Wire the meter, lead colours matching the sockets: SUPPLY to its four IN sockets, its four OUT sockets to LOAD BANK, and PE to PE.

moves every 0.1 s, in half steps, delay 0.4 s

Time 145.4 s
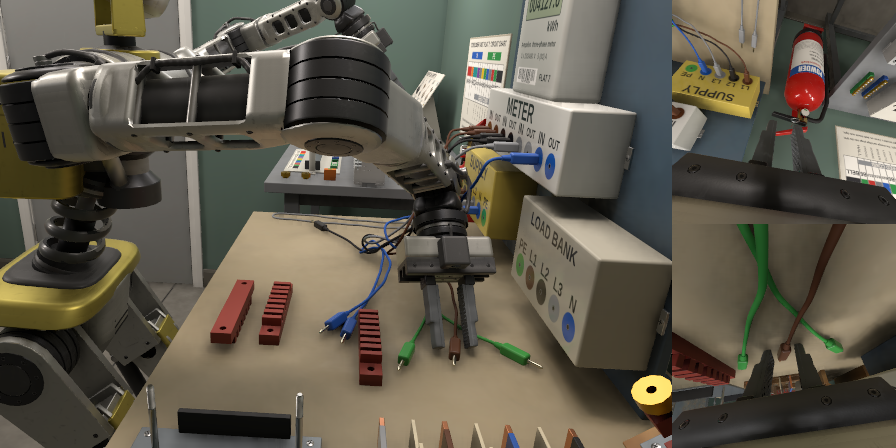C519 R538580381507576436599501512029e500509360 L534518524564577498504500600021e443499564

hold
R497472507500492500500
R495446513500484500500
R496444512499468498500
R497456510500450500500e479458471
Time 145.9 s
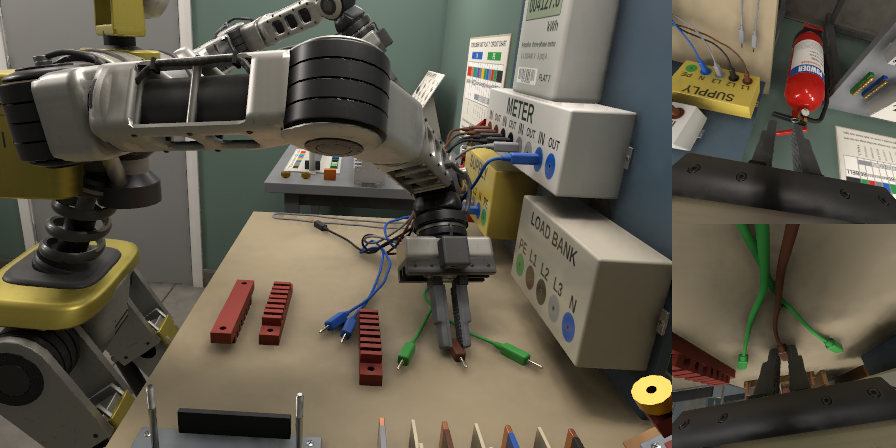C519 R538580381507576436599501512012e501509360 L534518524564577498504500600021e443499564

R496456508500440500500e472454461
R491448509500436500500e465456454
R491446511499436498500
R489450513499438498500
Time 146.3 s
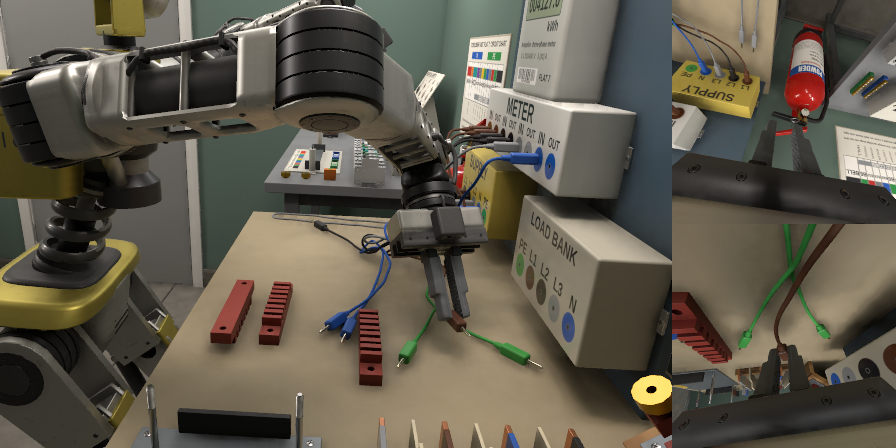C519 R538571383519576438595500530012e499503358 L534518524564577498504500600021e443499564

R485458520498438501500
R482470530498436501500
R494490536500436500500e468498462
R517510537502440499500e478508469
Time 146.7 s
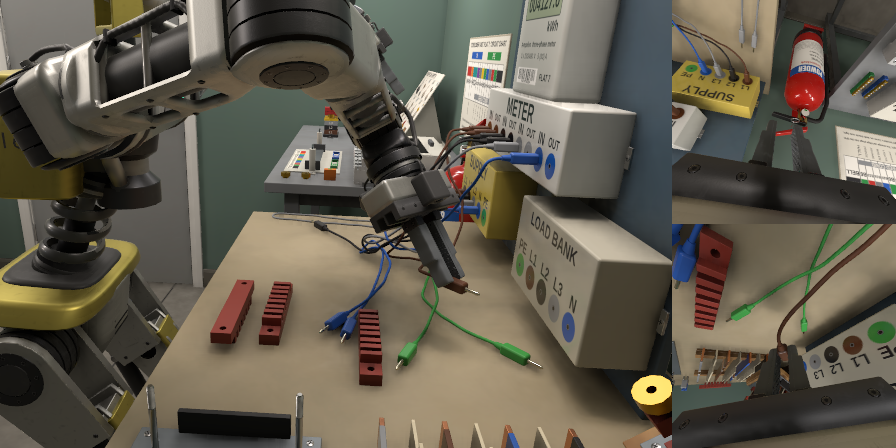C519 R536560386547576454571500571012e491494348 L534518524564577498504500600021e443499564

R556528527500448500500e492522479
R584536514500458500500e503528490
R579532505500474500500
R559522500
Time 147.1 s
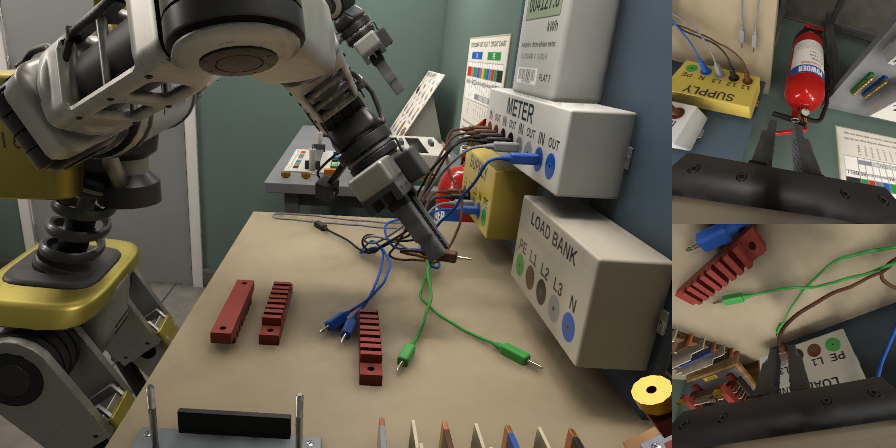C519 R534555392563575480530500595012e483492337 L534518524564577498504500600021e443499564

R532510500502498499500
hold
hold
hold
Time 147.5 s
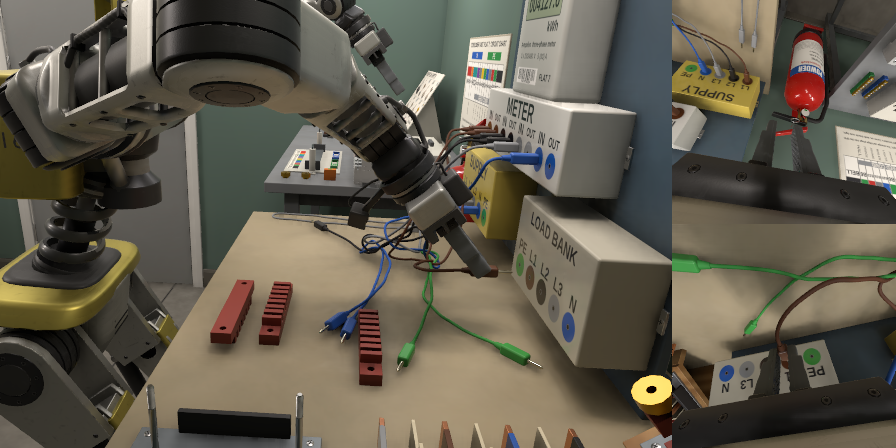C519 R549562395566575497504501600012e483496335 L534518524564577498504500600021e443499564

R506502498
R510502497
R513500498
R516500498
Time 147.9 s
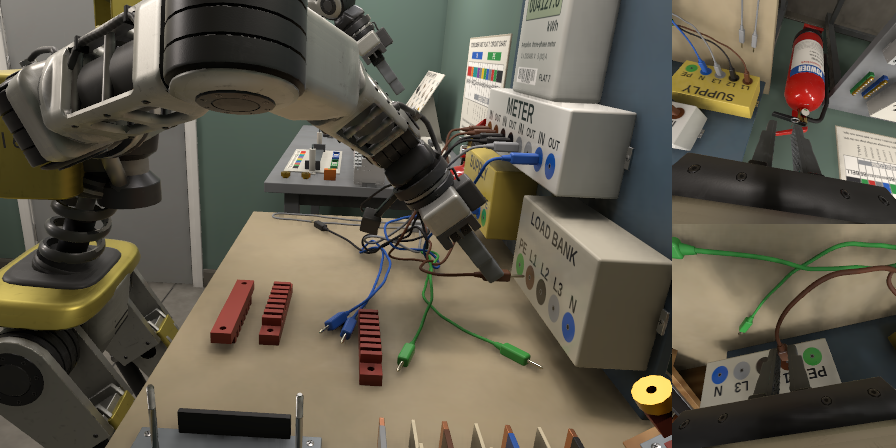C519 R552562395566575498504500600012e484498336 L534518524564577498504500600021e443499564

R522500499
R529500499
R536500499499500498500
R538500498
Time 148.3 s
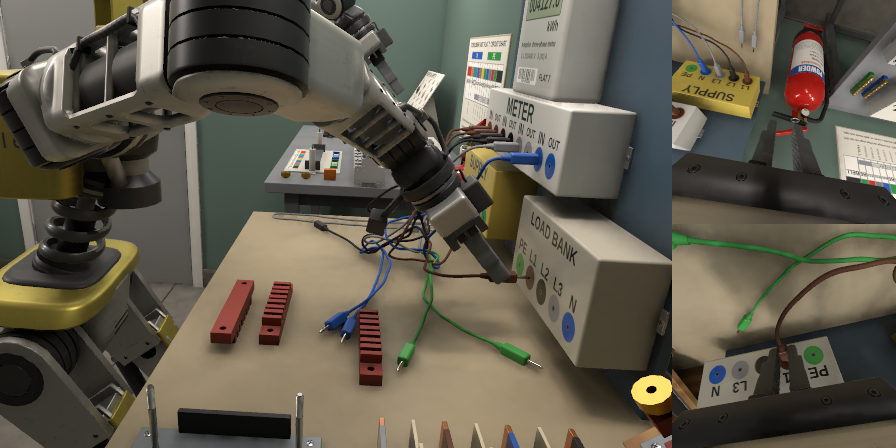C519 R554563395566575498504500600012e485498336 L534518524564577498504500600021e443499564

R532500497e508498511
hold
hold
hold
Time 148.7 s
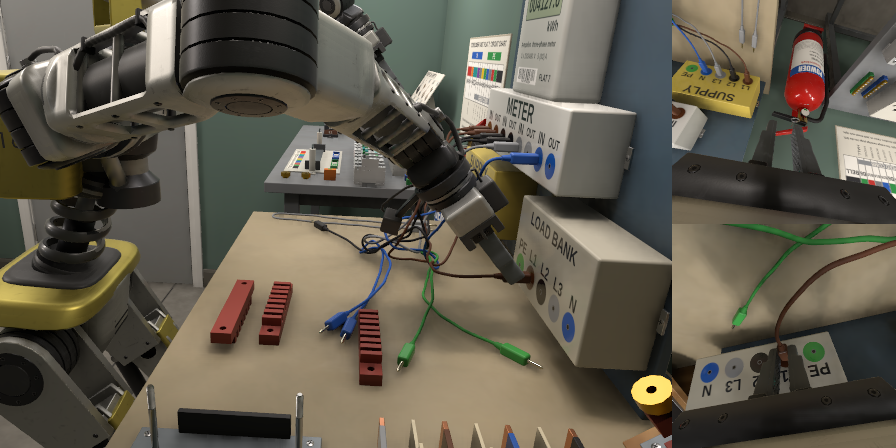C519 R558563395565576497504500600012e486498338 L534518524564577498504500600021e443499564

R515502497
R502502499
R499500498
R500500500
R500500500
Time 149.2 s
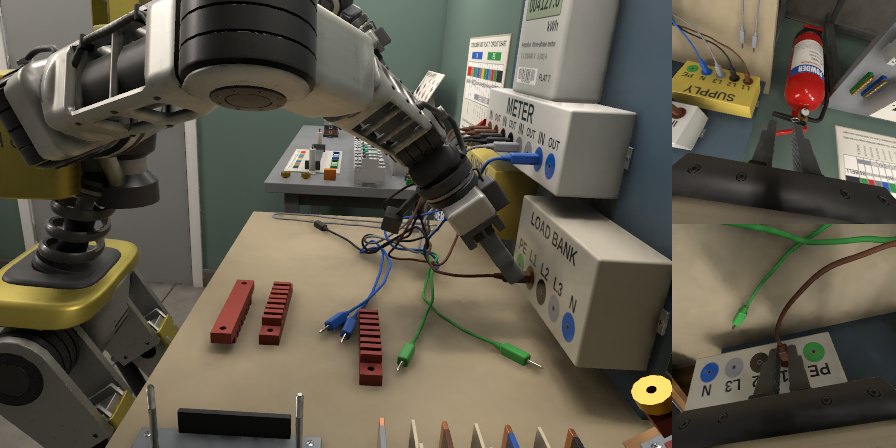C519 R558563395564577497504501600012e487498339 L533518524564577498504500600021e443499564

R500500500500500500510
R500500500500500500509
hold
hold
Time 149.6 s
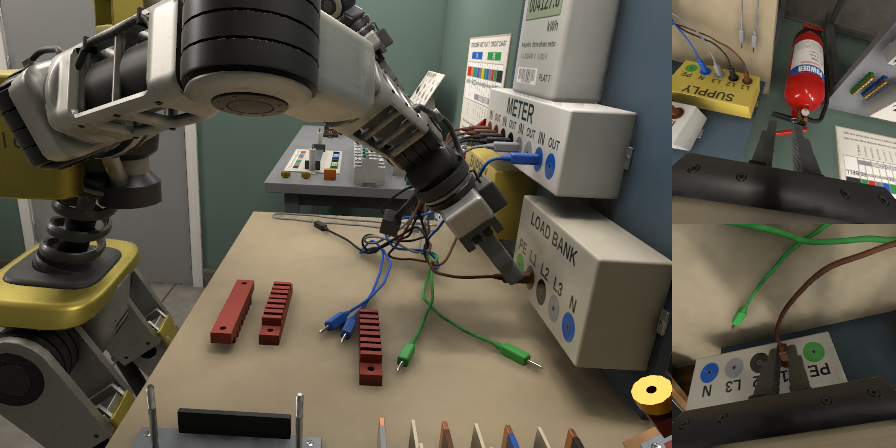C519 R558563395566575497504500600012e486498337 L534518524564577498504500600021e443499564

R496498501
R481484501
R466468497500502500500
R464474484500510500500
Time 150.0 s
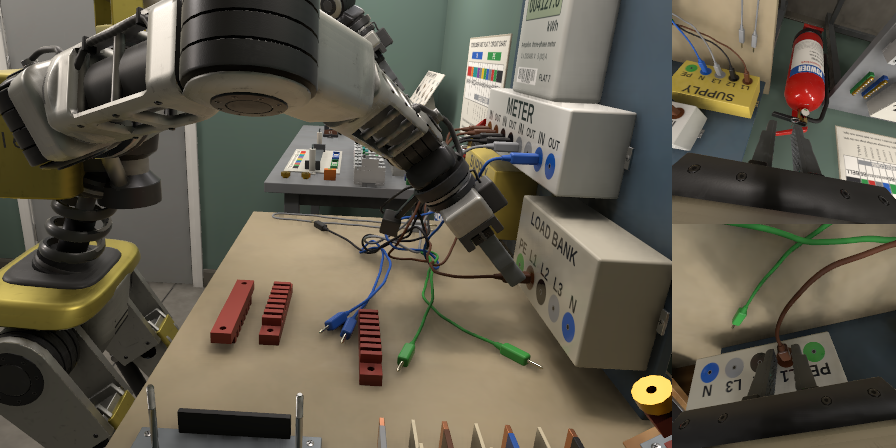C519 R558563395566575498504500600021e486498337 L534518524564577498504500600021e443499564

R471492466500520500500e484490487
R481508452501530502500
R489522446500536503486
R506546454500536503500
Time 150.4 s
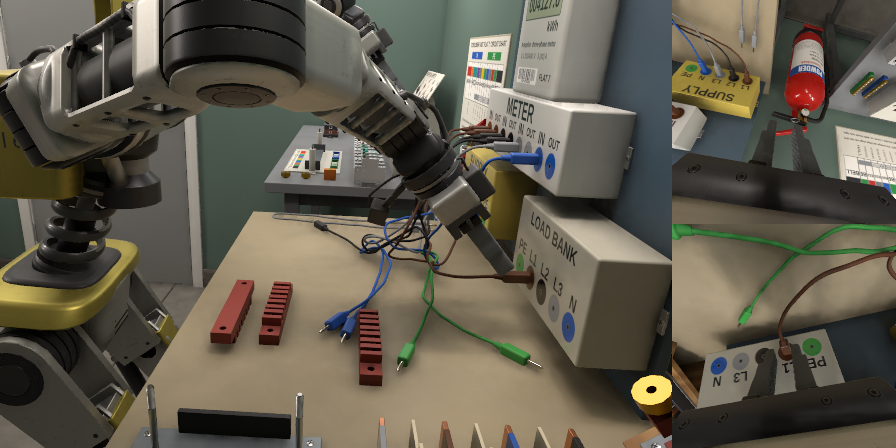C519 R553558394566575497505500600021e484497336 L534518524564577498504500600021e443499564

R523562467501534502500
R528562480501526502500e534522530
R522548489500518500500
R514524495500510500500
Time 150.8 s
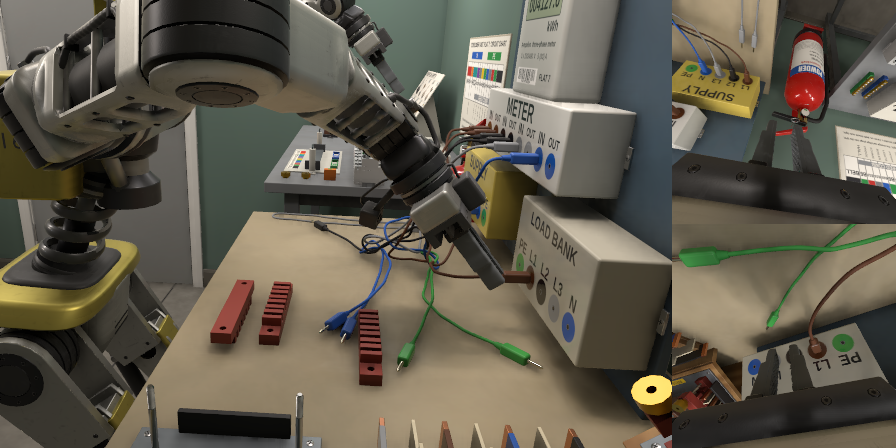C519 R549561384563576482528500596004e482496333 L534518524564577498504500600021e443499564

hold
R500500500
hold
R500502500500500500527
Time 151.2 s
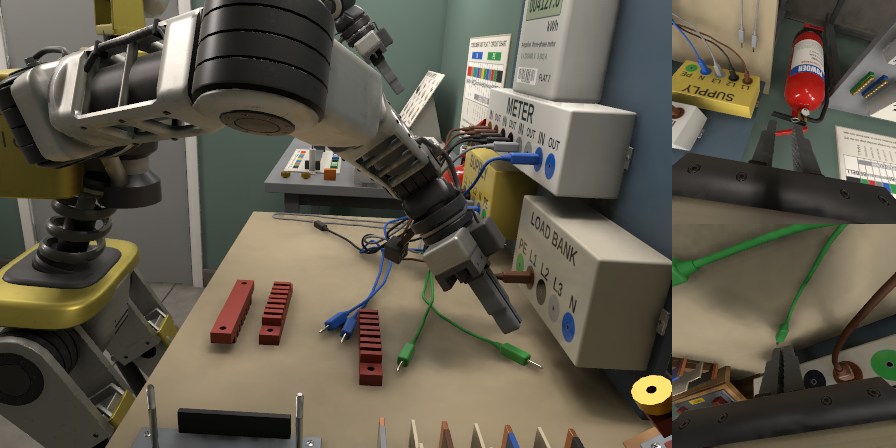C519 R554573380558576471544500590004e488501339 L534518524564577498504500600021e443499564

R500506503
R500514503
R498522501
R500526500
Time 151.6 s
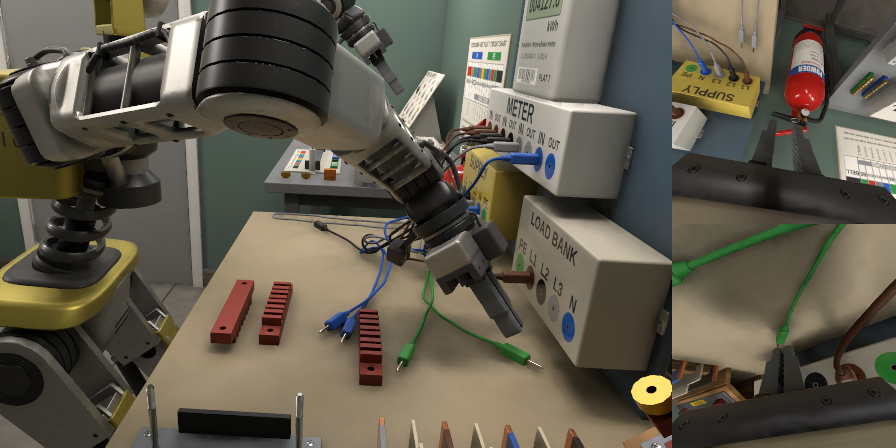C519 R555573380558576471545500589004e489502339 L534518524564577498504500600021e443499564

R500524500
R500520500
hold
R500504500
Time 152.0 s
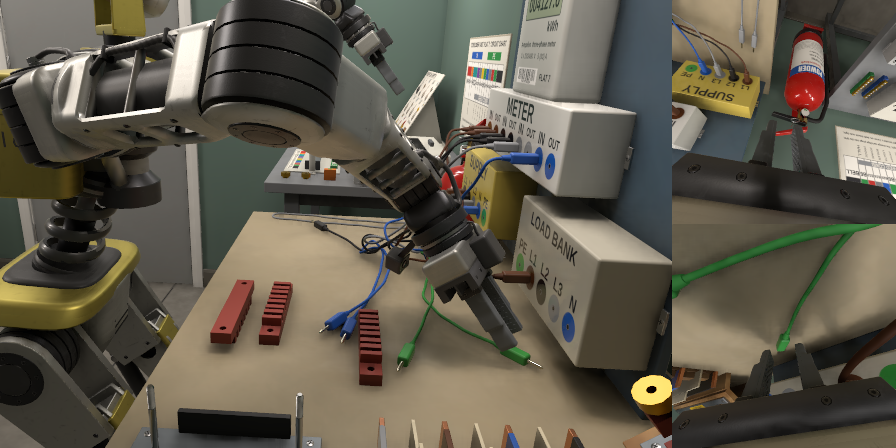C519 R555577380557577471545500589031e490504340 L534518524564577498504500600021e443499564

hold
R500500500500500500470
hold
hold
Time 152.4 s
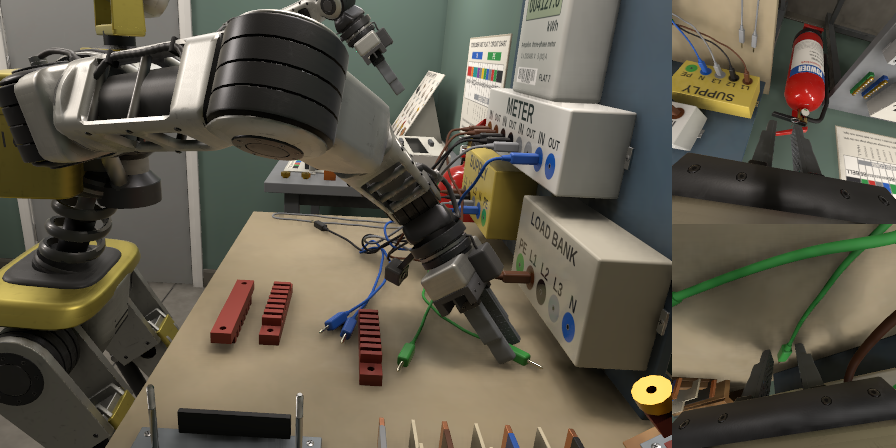C519 R555580380558577471545500589031e490506340 L534518524564577498504500600021e443499564

hold
hold
hold
R476494497500504500500
R455488495500510500500
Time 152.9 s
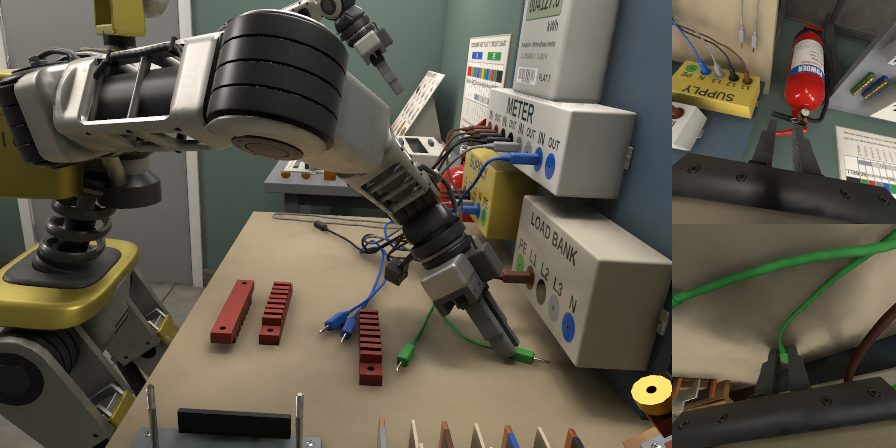C519 R555580380558577471545500589012e490506340 L534518524564577498504500600021e443499564

R459490494500522500500e501490504
R474496494498532501500
R478500493498536501500
R475500493500536500500
R474500494500536500500
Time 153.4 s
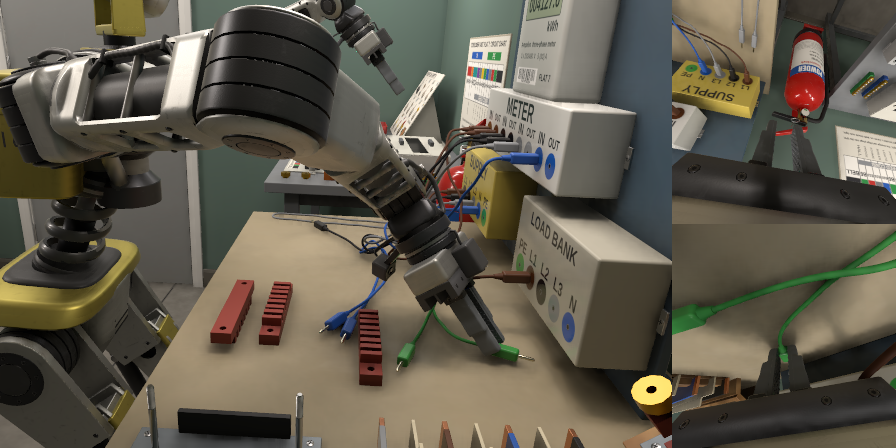C519 R549579379556577468550500587012e489505339 L534518524564577498504500600021e443499564

R472500495500538500500
R474500494500538500500e513502522
R475500496500536500500
R479500495498532501500
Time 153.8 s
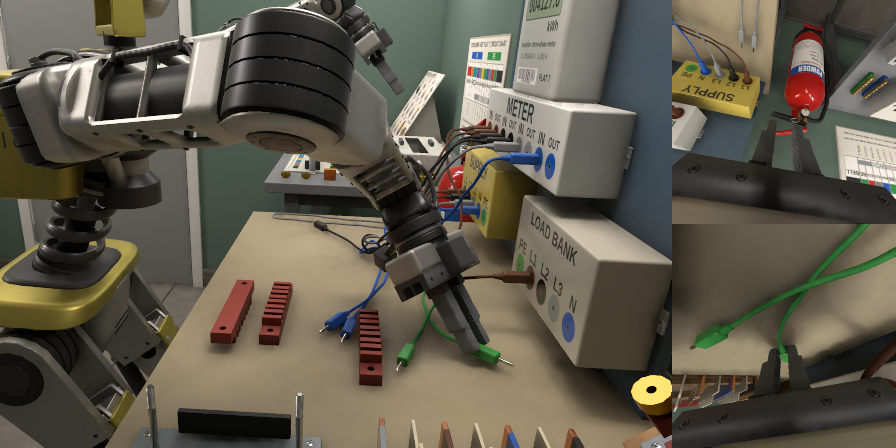C519 R543578378545577454571500570012e492505343 L534518524564577498504500600021e443499564

R480502497498528501500
R476506497500522500500
R469508498500516500500
R478508496500508500500
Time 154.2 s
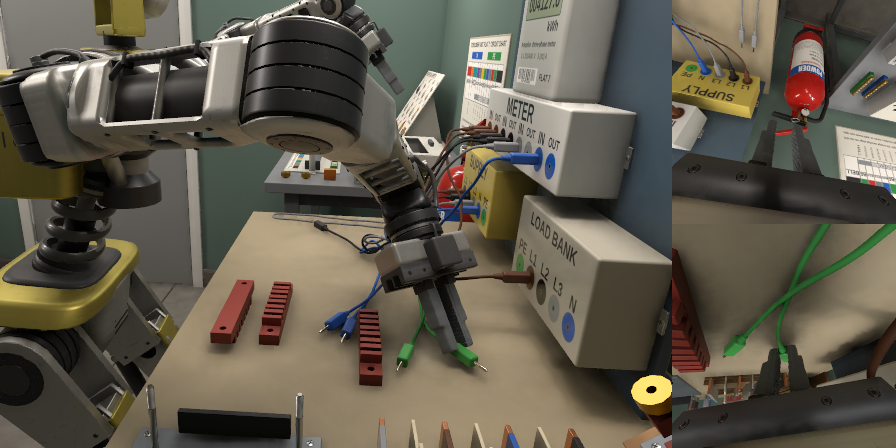C519 R538579377531577444588500548012e495506347 L534518524564577498504500600021e443499564

R492502499500502500511
R500500500
hold
hold
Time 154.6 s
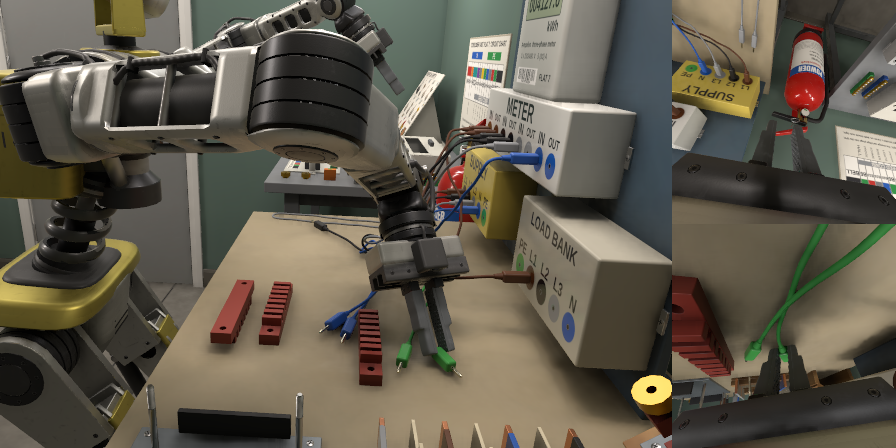C519 R532580376522576439594501535012e496508349 L534518524564577498504500600021e443499564

R500500500
R500494500
R500484500
R500458500e493472497
R500430500
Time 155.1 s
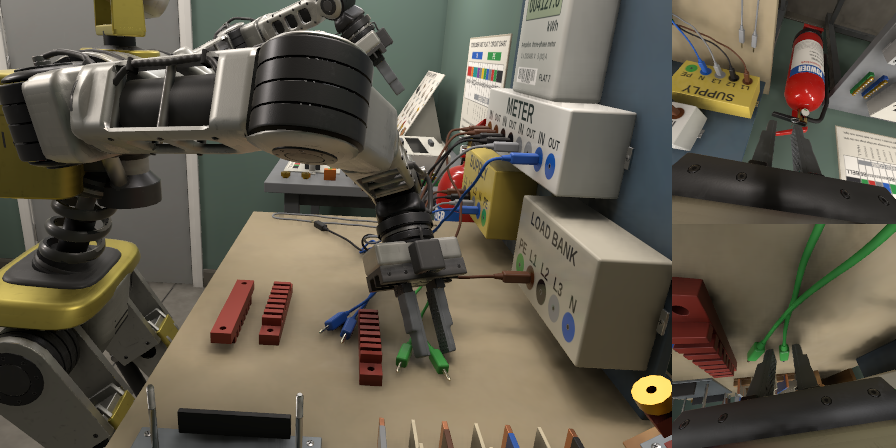C519 R532580376522576439594500534023e496508348 L534518524564577498504500600021e443499564

R500406500500494500500
R503396500500486500500
R503392500500482500500e468434486
R501392502500482500500e464426491
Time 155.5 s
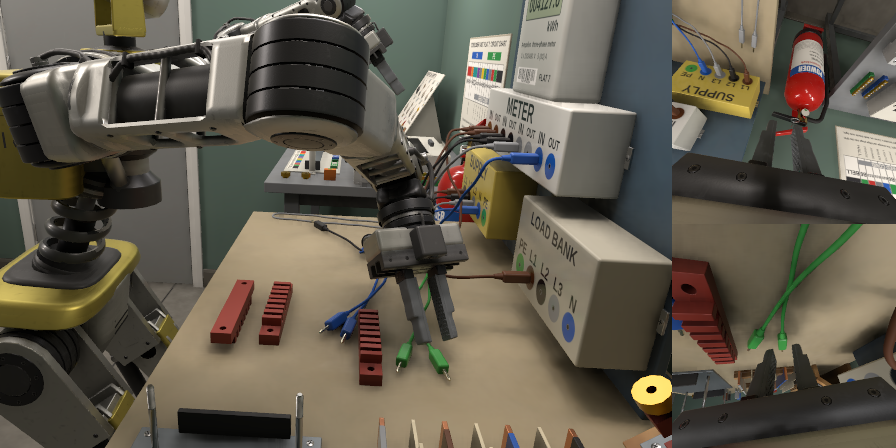C519 R532573376522576439594500535023e495505348 L534518524564577498504500600021e443499564

R502392503500484500500e460426496
R501396509500484500500e461432503
R495406531500482500500e473442517
R487422554500478500497e476442529
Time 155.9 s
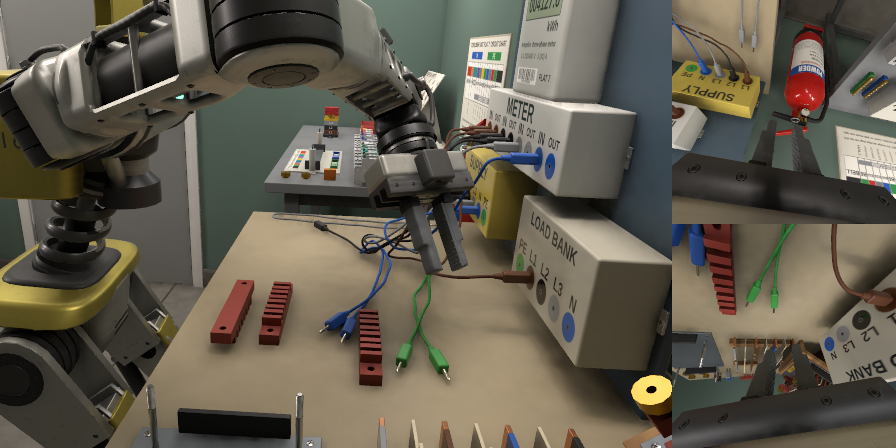C519 R532551376528577442590500544023e489494344 L534518524564577498504500600021e443499564

R488452560500462500500e478458518
R492478557501446502500e482484496
R491494563501438502500e490498490
R487500578501438502497e498500497
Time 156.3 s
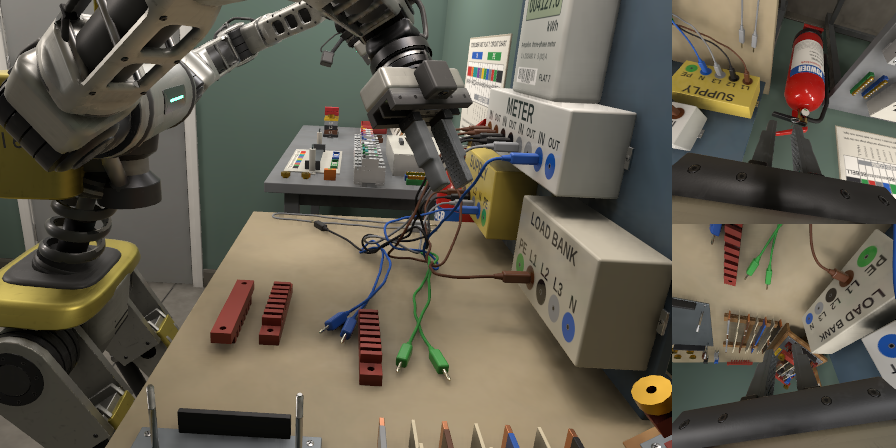C519 R531529381536577447583500556023e481479345 L534518524564577498504500600021e443499564

R481500592501438502500e505500507
R478500597501438502500e508500511
R474502599501438502500e510500515
R474502599501436502496e512502516
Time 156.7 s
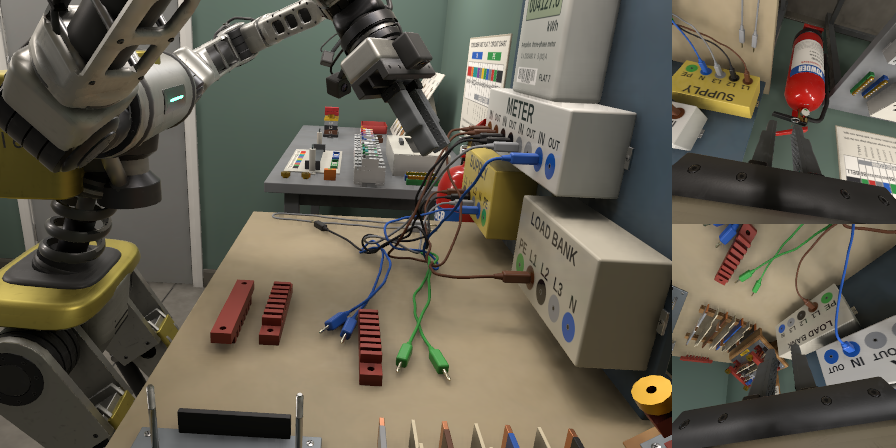C519 R529524395553577465554500584017e478474346 L534518524564577498504500600021e443499564

R474500599501438502500
R473500600501438502500
R470500600501438502500
R469500598500438503497
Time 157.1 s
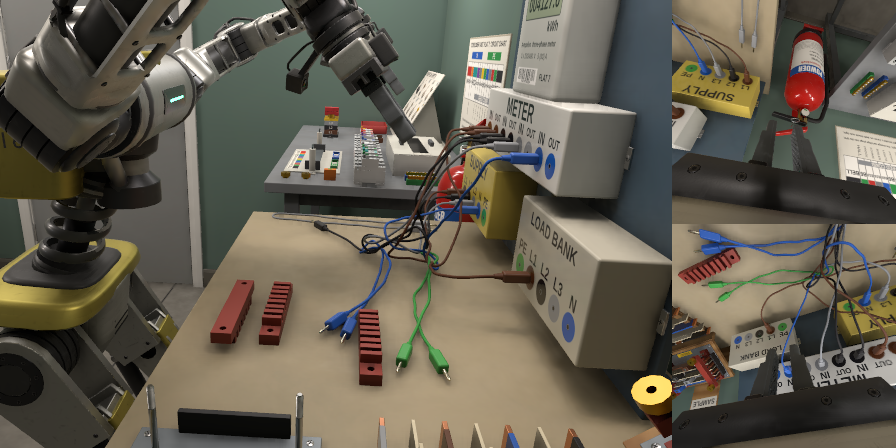C519 R524524416562578494510500600013e479473349 L534518524564577498504500600021e443499564

R469500598498438501500e525512529
R469500598500436500500e526514533
R468500596500436500500e529520538
R467502595501438502500e532526541
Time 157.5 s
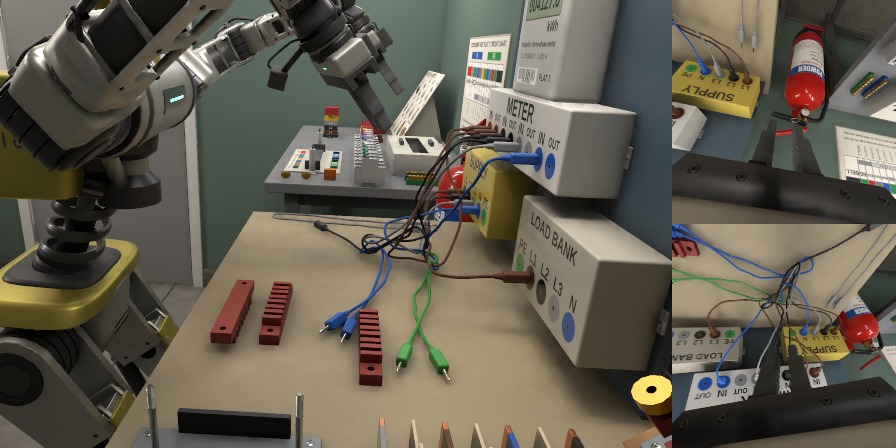C519 R518524438558579522464500593010e484475353 L534518524564577498504500600021e443499564

R468502586501438502500e532532541
R470502575498436501497
R472506561498436501500
R477514553500438500500
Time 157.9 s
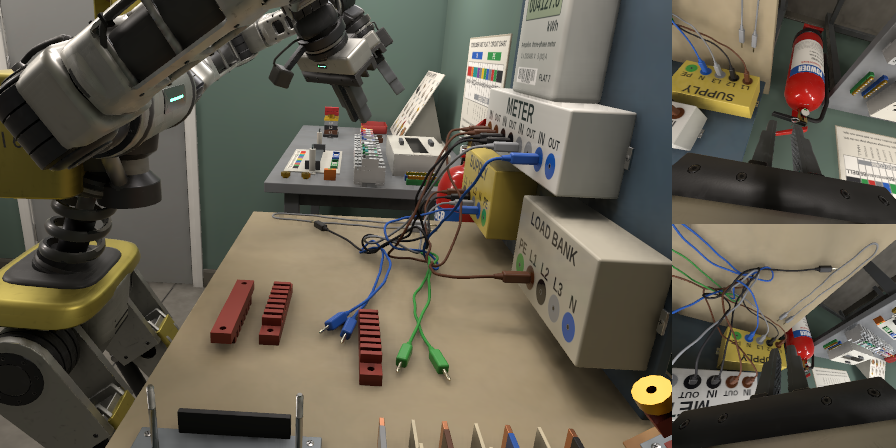C519 R510524459541579546425501566010e490478361 L534518524564577498504500600021e443499564

R476532556500444500500
R472552561499448498500
R476576549499454498500e521558547
R485596530502460499500e517566534
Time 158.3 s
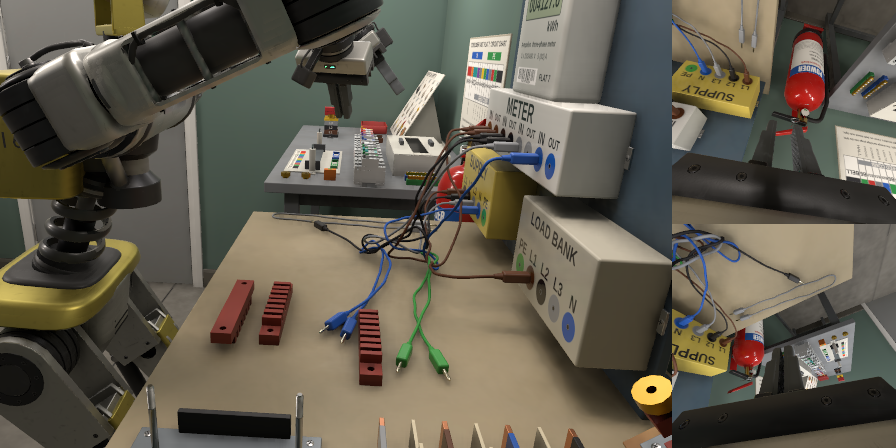C519 R504525475514580558403499524003e497487370 L534518524564577498504500600021e443499564

R488606514500460500500
R491608504499458498500
R491608501499458498500
R493602500500460500500e499576520
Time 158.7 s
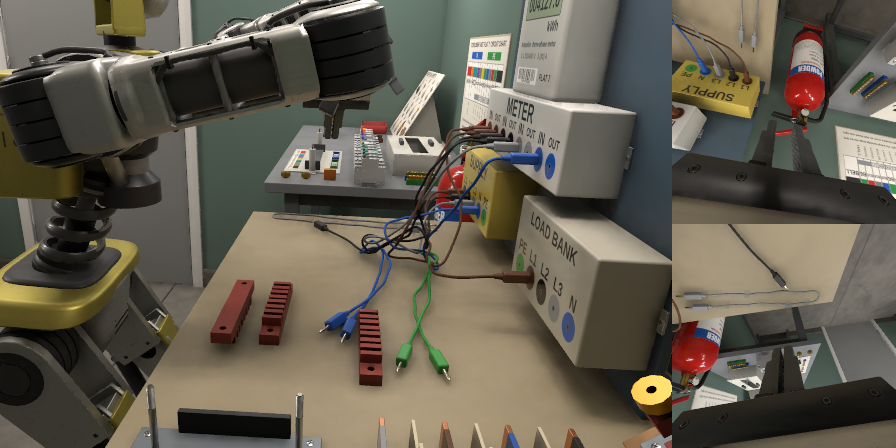C519 R499539486492580559401500487003e502499381 L534518524564577498504500600021e443499564

R493584500500466500500e497554520
R494560499500476497500
R497530500499488498500
R500508500500496500500
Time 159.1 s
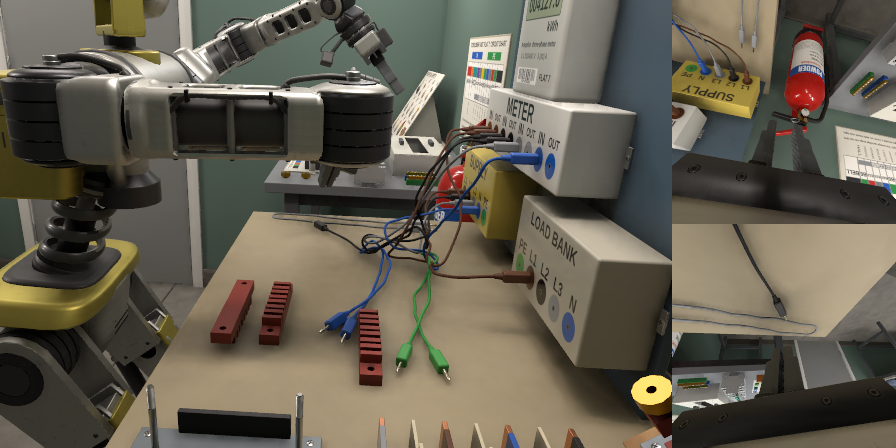C519 R497562488475581553409500458003e505517386 L534518524564577498504500600021e443499564

hold
hold
hold
hold
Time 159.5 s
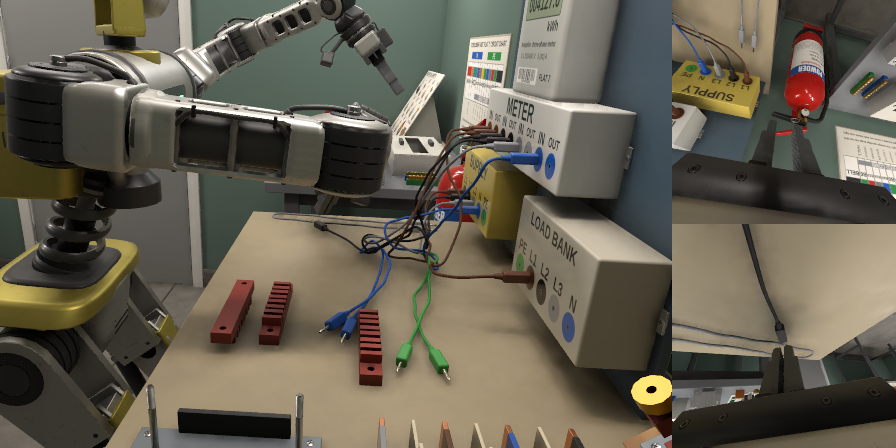C519 R496573488467581549417500444003e504526389 L534518524564577498504500600021e443499564

R500508500500506500518
R500518500500510500500
R498524501
R500528500
R500526500
R501520502
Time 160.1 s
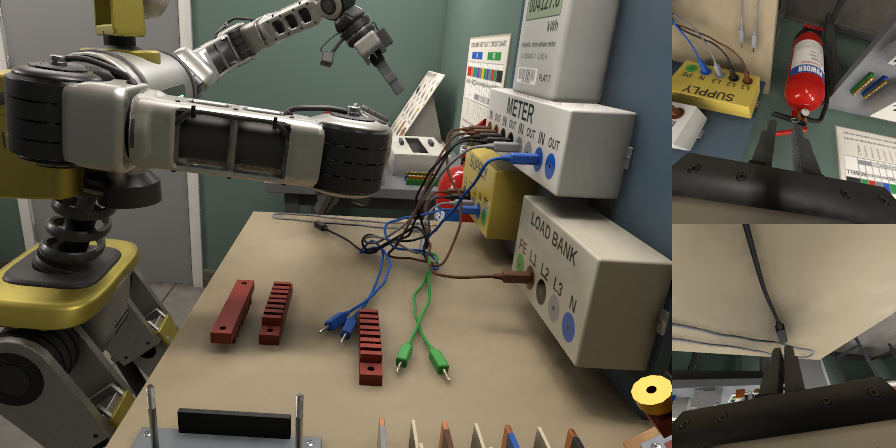C519 R496574488468581550416500446018e504526389 L534518524564577498504500600021e443499564

hold
hold
R499500498
R499500498500502500479
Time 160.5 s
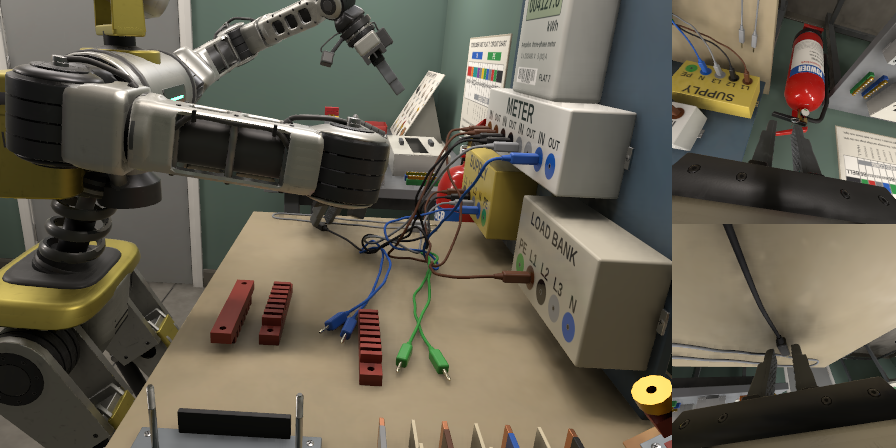C519 R496579488469581551415500448021e503529388 L534518524564577498504500600021e443499564

hold
hold
hold
hold
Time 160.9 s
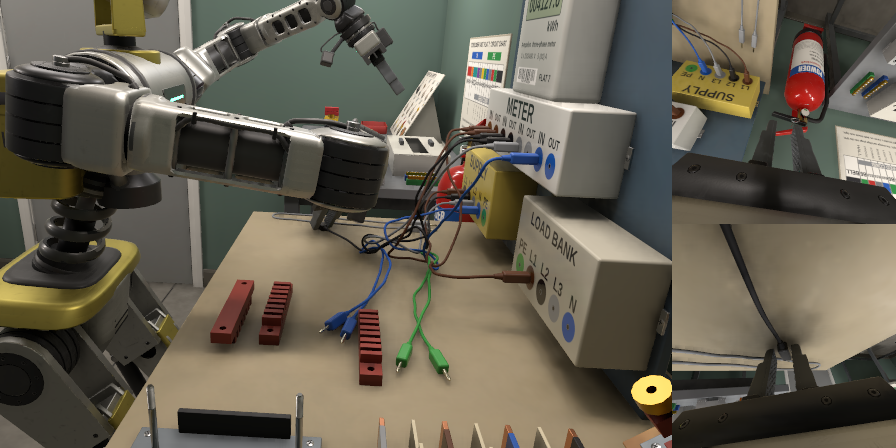C519 R496581488469581551415500448021e503530389 L534518524564577498504500600021e443499564

hold
R506472498500502500500
R511442495500508500500
R522428487500526500500e508444473
R534426479500542500500
R543418467500548500500
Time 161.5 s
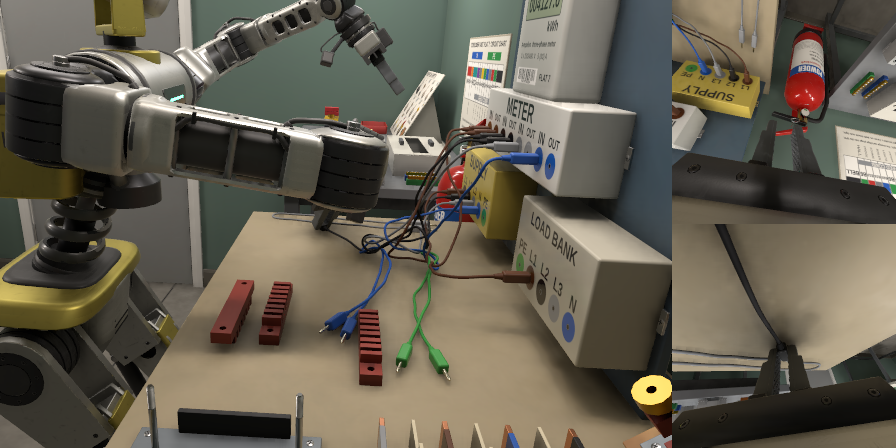C519 R496580488470581551414500449012e503530388 L534518524564577498504500600021e443499564

R548414456500548500500
R544424437500546500500
R536440423500548500500e482446422
R526464423500554500500e476446424
